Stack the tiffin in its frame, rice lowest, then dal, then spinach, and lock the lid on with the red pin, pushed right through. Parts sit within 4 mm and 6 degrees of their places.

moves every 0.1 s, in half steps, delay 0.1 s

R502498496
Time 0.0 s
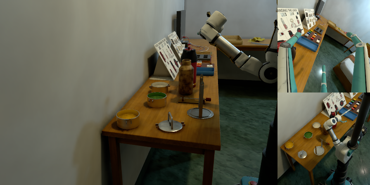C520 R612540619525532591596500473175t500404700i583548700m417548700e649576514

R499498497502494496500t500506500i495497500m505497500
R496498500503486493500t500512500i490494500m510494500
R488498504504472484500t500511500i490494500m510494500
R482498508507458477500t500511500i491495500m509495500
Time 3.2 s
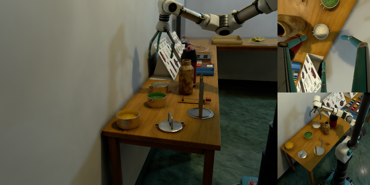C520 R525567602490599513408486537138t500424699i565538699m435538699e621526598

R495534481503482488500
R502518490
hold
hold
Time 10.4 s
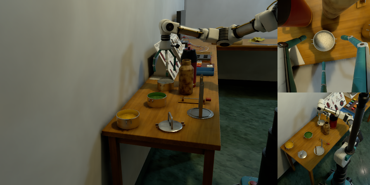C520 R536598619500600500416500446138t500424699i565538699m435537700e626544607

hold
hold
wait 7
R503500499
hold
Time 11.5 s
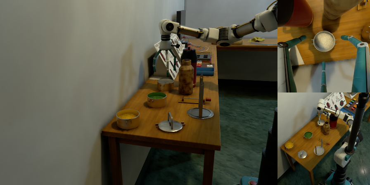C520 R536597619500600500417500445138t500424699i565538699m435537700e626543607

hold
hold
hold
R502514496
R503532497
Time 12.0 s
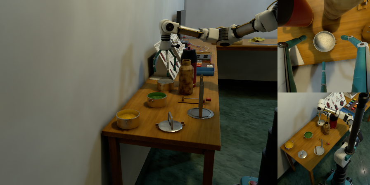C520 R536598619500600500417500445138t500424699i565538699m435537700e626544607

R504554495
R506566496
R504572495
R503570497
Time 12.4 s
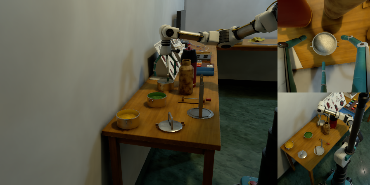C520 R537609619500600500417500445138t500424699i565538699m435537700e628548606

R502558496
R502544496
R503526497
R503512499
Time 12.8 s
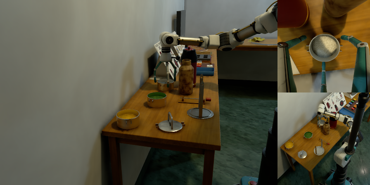C520 R537618619500600500417500445138t500424699i565538699m435537700e628551604

hold
hold
hold
R502496496500502500500t500506500i495497500m505498500
Rt500512500i490494500m510495500
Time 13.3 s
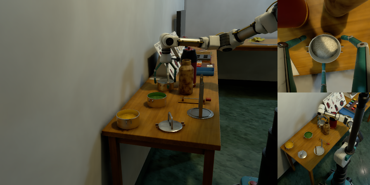C520 R537618619500600500417500445138t500425699i565538699m435537700e628551604

Rt500513500i489494500m510494500
R501496498t500513500i489494500m510494500
Rt500505500i494497500m505497500
Rt500517499i479488499m522487499
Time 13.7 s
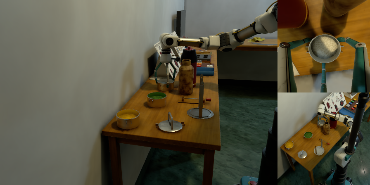C520 R537618619500600500416500446108t500442699i552530699m446531699e628551604

Rt500530497i460477494m541476494
Rt500533495i454474491m547474491
R503486497t500522498i466481496m535481496
R502466496t500512500i478488499m524488499
R501432498t500508500i482491499m519491499
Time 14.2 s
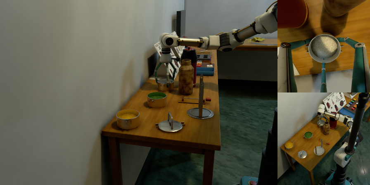C520 R537618619500600500416500446102t500446699i551529700m448529700e628551604

R501394498t500507500i484493499m516492499
R502366496t500509500i481492499m518491499
R501352492t500511500i480491499m520490499e488434523
R499350476t500512500i478490499m521490499e490412530
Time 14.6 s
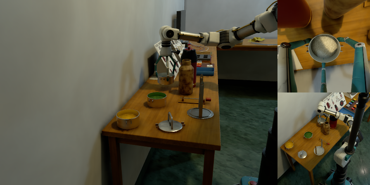C520 R537604619500600500416500446103t500445699i551529700m448529700e628546606

R497358449500498500500t500513499i477490498m523489498e494394534
R497374419500496500500e496390531
R497394393500494500500e493402521
R503414373498494499500e488414512
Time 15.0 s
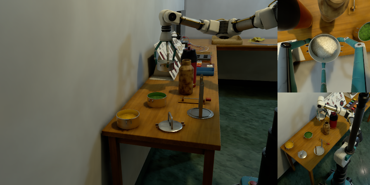C520 R536581612500600501417500445103t500445699i551529700m448529700e626531612

R510430363498492499500t500511500i479491499m521490499e487430505
R521444357498490499500e488446502
R531456353498488499500t500510500i480491499m520491499e489458500
R544466354498488499500t500511500i479491499m521491499e495458502
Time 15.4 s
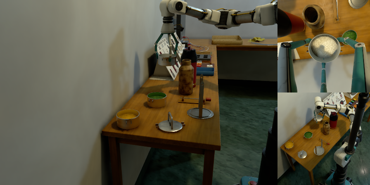C520 R538569591500600501419500441103t500445699i551529700m448529700e624518613

R553476353498488499500t500512499i478490498m523490498e494470500
R560484356498488499500e491484496
R566490357498488499500t500513499i476490498m523489498e484496491
R569494360498488499500i477491499m522489499e480500490
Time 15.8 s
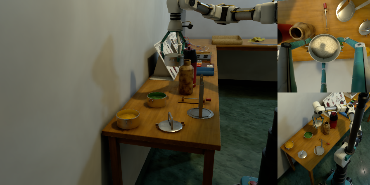C520 R546565567500600501423500436103t500446699i551529700m448530700e623512613

R573496361498490499500t500511500i478491499m522490499
R572498363498488499500i479491499m521491499
R572498363498488499500t500510500e460488477
R570498369498488499500t500511499i478490498m522490498e455474473
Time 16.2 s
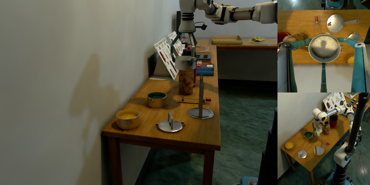C520 R558565544499600501428500431103t500446699i551529700m448530700e618512610

R565498380498490499500t500512499i477490498m523489498e454472470
R554498401499492497500i476490498m524489498e458482471
R541498428i477490498m523490498e470488479
R526496454498496499500t500511500i478491499m522490499
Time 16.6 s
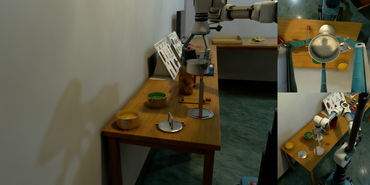C520 R569565524499600501432500427103t500446699i551529700m448530700e609508604

R514496476i479491499
Rt500510500i479492499m521491499
Rt500511499i477491498m523490498
Rt500512499i476490498m524489498
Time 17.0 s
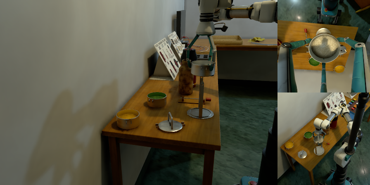C520 R572565519500600500433500425103t500446700i551529700m448530700e606507602

hold
Ri477491498m523490498
Rt500511500m522490499
Ri478491499m522491499
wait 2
R500510500501502498500t500511499i476490498m524489498
R500524504501504498500
R500548504
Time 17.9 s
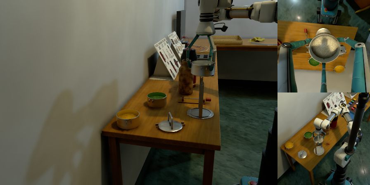C520 R572565519500600500433500425103t500446700i551530700m448531700e606507602

R500566504500504500500
R502590501i477491498m523490498
R501606498
R502618496t500510500i478492499m522491499
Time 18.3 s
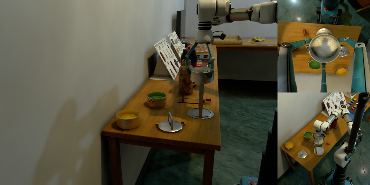C520 R572576520501600500432501427103t500446699i551530700m448531700e607514603

R502622496
R503622497t500509500m521491499
R503620497t500510499i477491498m523490498
R503608497t500511499i475490498m524489498
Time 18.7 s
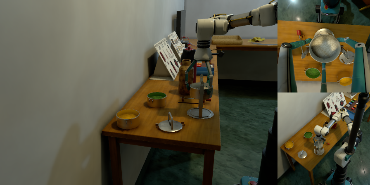C520 R572600520501600500432501427103t500446700i551530700m448531700e610530602

R503594497t500512499m525489498e517546496
R501568498t500511499i477491498m523490498
R501546498t500510500m523491499
R501522498t500509500i478492499m522491499
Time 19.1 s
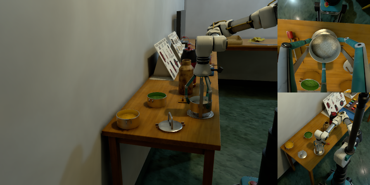C520 R572614520501600500432501427103t500446699i551530700m448531700e612536601

Ri479493499m521491499
Ri477492498m523491498
Rt500511499i476491498m524490498
hold
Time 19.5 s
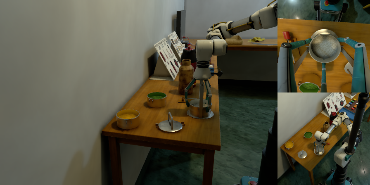C520 R572617520501600500432500427105t500446699i552530700m447531699e612537601

hold
R501500498t500505500i488496500m512495500
Rt500499500i500499500m500499500
Rt500499500i501500500m499500500
Rt500499500i501501500m499501500
Rt500498500i501501500m499501500
Rt500497500i502502500m498502500
Rt500489500i507504500m493504500
Rt500487500i509505500m491505500
Ri505503500m495502500
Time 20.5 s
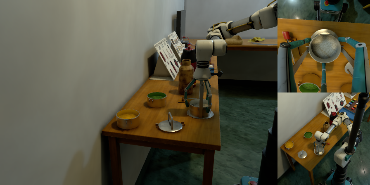C520 R572618520501600500432500427116t500439699i556533700m443534700e613538601

Ri501500500m500499500
R502486496t500495500i503501500m498501500
R502466496t500494500i504502500m497502500
R501432498t500496500
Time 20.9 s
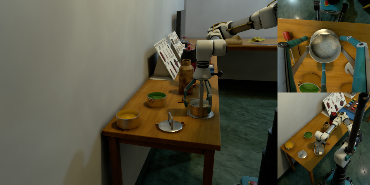C520 R572617520501600500432500427131t500429699i562536700m438536700e613537601

R501396498
R499366497
R500346496
R496346494501500498500e479408504
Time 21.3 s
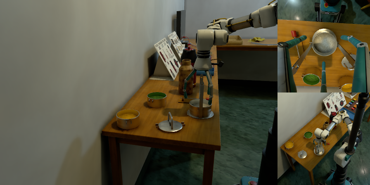C520 R571600520500600500431500427138t500425699i565538700m435538700e610527603

R489356489500500496500
R468382472496498488500
R435414449491496479500
R402450433478494474500
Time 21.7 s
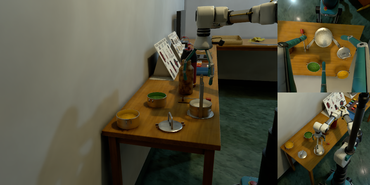C520 R569577517503600499432501427138t500425699i565538700m435538700e603514599

R380484428460492470500
R377510438443492481500
R380524454433492500500
R390532472435496527500
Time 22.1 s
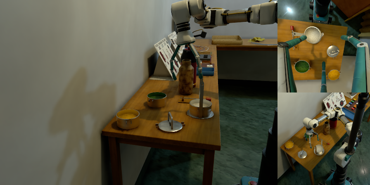C520 R550574504519595477435495424138t500425699i565538700m435538700e596520590

R399534482445500549500
R408536487462506564500
R412538487480508574500
R415536486498510577500
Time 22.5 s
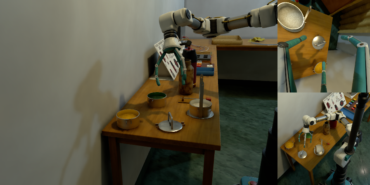C520 R534578499502587451441461430138t500425699i565538700m435538700e602530594

R418536483518510577500
R420532479534512568500
R419532475549512559500
R416530472559512546500e433516427
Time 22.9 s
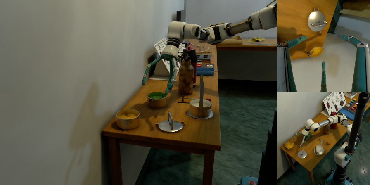C520 R517585498464582456457443430138t500425699i565538700m435538700e606540595

R412532472569512533500e408496399
R408530472574512516500
R402530474576510499500
R402528476570510482500
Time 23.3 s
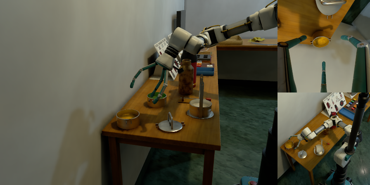C520 R498592496445583493462468413138t500425699i565538700m435538700e587538572

R404526480561508469500
R420520484544506467500
R439512490529504471500
R463506495516502478500
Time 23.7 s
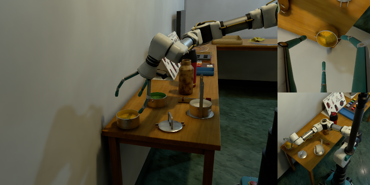C520 R484597494460589524456504410138t500425699i565538700m435538700e575530543

hold
hold
hold
hold
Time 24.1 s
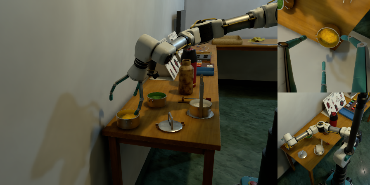C520 R481598494467590528456511411138t500425699i565538700m435538700e573528536

hold
hold
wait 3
R501512498497500497500
R499530497494500493500
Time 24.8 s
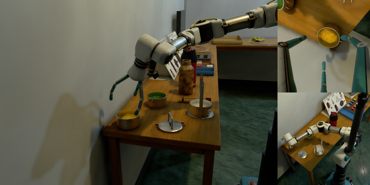C520 R481598495466590528456511411138t500425699i565538700m435538700e573528537

R499552497490498487500
R497564497487498484500
R499570497486498486500
R501568498489500489500
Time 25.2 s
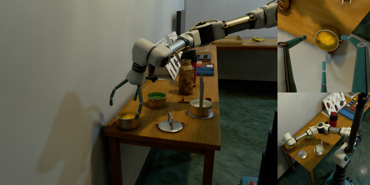C520 R481605494472593523458510410138t500425699i565538700m435538700e574531534

R500556500494500493500
R503544499
R502524496
R503512499
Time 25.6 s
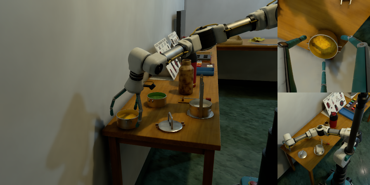C520 R481616494477596519458508409138t500425699i565538700m435538700e575536529

hold
hold
hold
Rt500503500i499499500m502499500
Rt500509500i494496500m507496500
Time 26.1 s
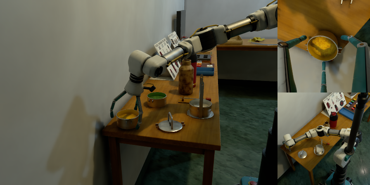C520 R481618494477596519458508409138t500425699i565538700m435538700e575536529

Rt500512500i491494500m510494500
Rt500512500i490495500m510494500
Rt500511500i490495500m510494500
Rt500501500i492496500m504497500
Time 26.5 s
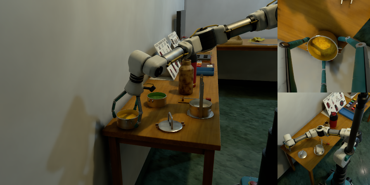C520 R481618494477596519458508409112t500439699i555532700m446531700e575537529

Ri496498500m499500500
Rt500510500i491494500m511493500
R503488499500502500500t500529498i470482497m533481497
R503474499500504500500t500544493i451471489m552470489e497484503
R516456502500508500500t500546492i447468486m555466486e494478524
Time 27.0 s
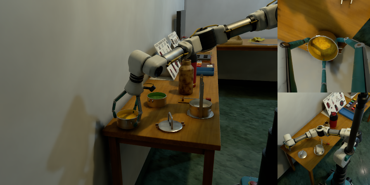C520 R481617494478596519458508410105t500442699i550530700m449532700e575536529

R536438513500514500500t500541494i451470488m549466488e498476556
R562424524500518500500t500535496i457473491m542468491e505478587
R584414533500518500500t500530497i462476493m536471493
R600410540500518500500t500527498i466478495m533473495
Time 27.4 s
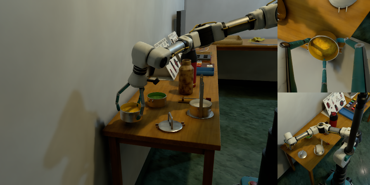C520 R487608497479596520451507413104t500443699i549530700m450532700e574533537

R612408543500516500500t500526498i468479495m531475495
R616410544501514498500t500525498i470480496m530476496
R619412543501514498500e528466598
R619414541501512498500i471480496e526426598
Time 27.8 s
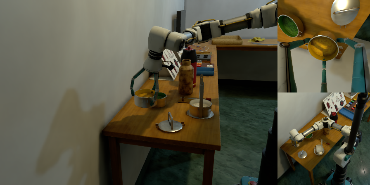C520 R505594504480595522444507418104t500442699i549530700m449531700e578531557

R622416540501512498500m530476496e526394593
R625420537502510496500e531380587
R628424536502510496500e537382578
R629426534502510496500t500526498m530475495e545396575
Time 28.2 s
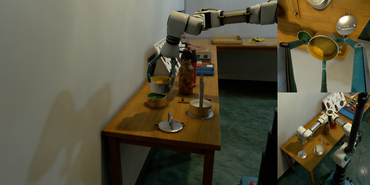C520 R525580512481595523438507421104t500442699i549530700m449531700e583517573

R632430531500510496500e548400566
R636434528500510496500e551418560
R638440523501508498500e554414553
R634450512501508498500e547424539
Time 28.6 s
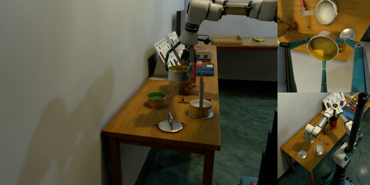C520 R547569518482595524434507425104t500442699i549530700m449531700e590500585

R625464502e538438529
R603478493e524464516
R577492487e510484506
R547500487502502496500e502492501
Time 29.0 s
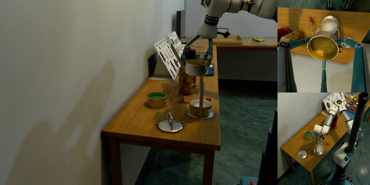C520 R568564519483595525432507427104t500442699i549530700m449531700e597489591

R524500490t500527498m530474495
hold
R504496495
hold
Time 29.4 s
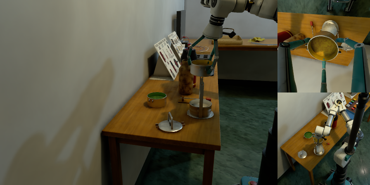C520 R571565518484595525432508427104t500442699i549530700m449531700e596488590

Ri471479495
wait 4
R502510496496500500500
R502520496492500499500e516510520
R501526498e513522521
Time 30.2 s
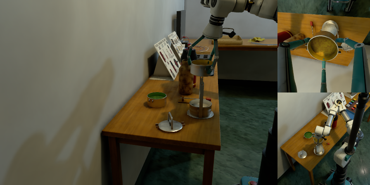C520 R571566518484596524432507427104t500441699i549529700m448530700e597489591

R501522498e506532516
R500520494498500499500i473479496m531474495e496572509
R500516489500498500500e487638505
R500516494500500500500e492700499
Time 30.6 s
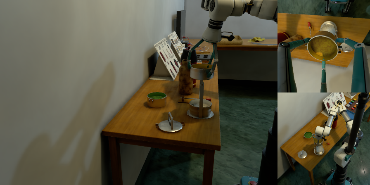C520 R571570518485597521432506427104t500441699i549529700m448530700e597494592

R504518502500502500500e502690494
R501518507500504500500t499529498i472479496m532474495e512628496
R503520503e513570499
R503546497e517562501
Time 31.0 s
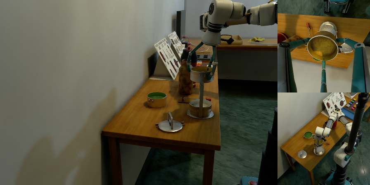C520 R571574518486597520432505427104t500441699i549529700m448530700e596525591

R504580495e522560505
R505606493i471478495e521532513
R504614495e516494520
R503602497e508468518
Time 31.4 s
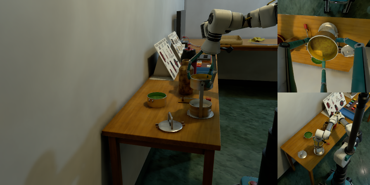C520 R571587518486597521431506427104t500441699i549529700m448530700e599531591

R503588499499498502500t499530497m533473494e505476513
R503564499e507494509
R503544499e508508506
R502522496t499530498i472478496m532474495
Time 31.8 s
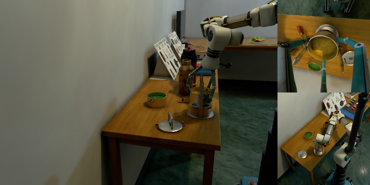C520 R571601518485597521432506427104t500441699i549529700m449530700e599528592

R502508496
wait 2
Rt499524498i477483497m526479496
R501498498500502500500t500509500i491493500m510492500
Rt500499500i501500500m499500500
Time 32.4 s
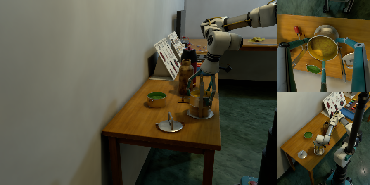C520 R571604518485597521432505427105t500440699i549529700m449530700e599529592

Rt500499500i501501500m499501500
Rt500499500i501501500m498500500
Rt500499500i501501500m498500500
Rt500496500i505503500m496502500
Rt500491501i509505500m492505500
Rt500493501m494504500
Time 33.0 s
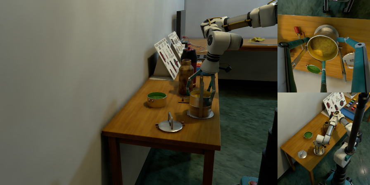C520 R571604518485597521431505427113t500436699i553531700m445532700e599529592

hold
hold
R502480496t500495500i505503500m496502500
R502460496
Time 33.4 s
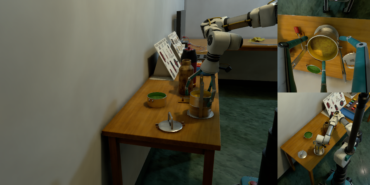C520 R571604518485597521431505427128t500429700i561535700m439535700e599530592

R502440496e493452506
R499432497e489424506
R496440494501504498500m499501500e484430496
R488452488502508494500e479446487
